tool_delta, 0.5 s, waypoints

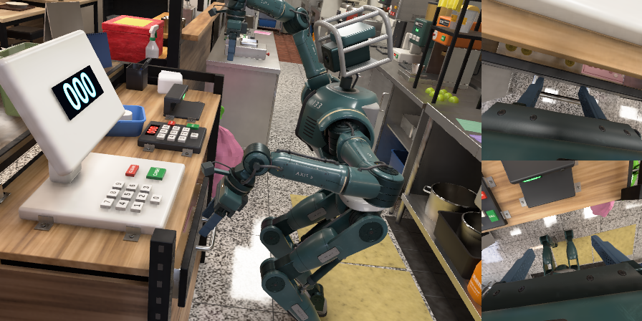R 3 306 1537, 0 100 0, 4 0 100, 110. L -14 581 861, -48 88 1, 1 0 100, 68. Camera 1466, 5 43 90, 99 -12 0

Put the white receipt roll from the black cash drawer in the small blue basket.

R500500500 L511500506500501499501
